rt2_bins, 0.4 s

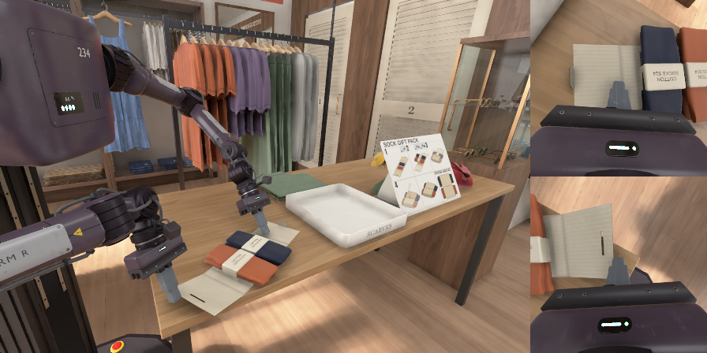R 323 -109 41, 34 -21 -92, -44 -90 4, 0. L 508 196 17, 42 -42 -80, -60 -80 10, 0. Base. Camera 522 -526 465, -2 94 -34, 100 3 2

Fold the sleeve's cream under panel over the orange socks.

0 135 144 153 135 86 142 169 128 128 128 128 128 128 254 128 128 128
